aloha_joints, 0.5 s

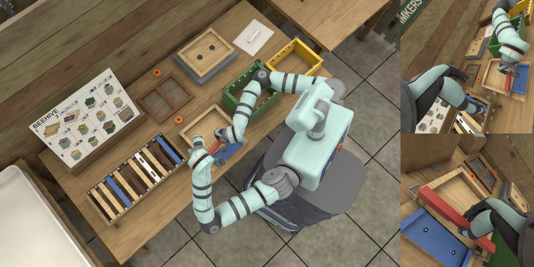R joints 95 9 -78 92 97 -121 157, 420 129 83, -20 6 -98, 95 -23 -20, 14, tips 11 25 104, 18 51 105, 4 53 105. L joints 57 77 11 114 150 -128 51, 427 301 382, 0 0 -100, -70 72 0, 66, tips 13 0 105, 18 -79 105, 4 -78 105. Torso joints 157. Base. Camera 183 637 1740, 19 -27 -94, -83 -56 -1
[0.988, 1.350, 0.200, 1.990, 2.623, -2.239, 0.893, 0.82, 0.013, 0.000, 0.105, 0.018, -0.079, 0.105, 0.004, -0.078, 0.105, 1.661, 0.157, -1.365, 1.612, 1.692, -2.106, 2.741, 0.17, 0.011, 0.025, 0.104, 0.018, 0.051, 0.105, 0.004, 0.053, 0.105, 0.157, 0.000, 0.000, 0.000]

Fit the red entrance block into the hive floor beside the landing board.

[0.988, 1.350, 0.200, 1.990, 2.623, -2.239, 0.893, 0.82, 0.013, 0.000, 0.105, 0.018, -0.079, 0.105, 0.004, -0.078, 0.105, 1.612, 0.175, -1.295, 1.543, 1.746, -2.042, 2.640, 0.00, 0.013, 0.039, 0.100, 0.017, 0.041, 0.101, 0.003, 0.047, 0.102, 0.157, 0.000, 0.000, 0.000]
